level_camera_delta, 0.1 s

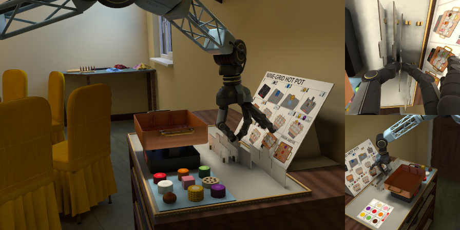R 204 335 1107, 8 100 2, 97 -9 21, 0, tips 0 -15 175, 30 116 164, 0 5 177, -30 116 164. Camera 424, -1 23 97, 100 4 0

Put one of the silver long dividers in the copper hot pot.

R502499500t500512495i500492505m500480490r500492505
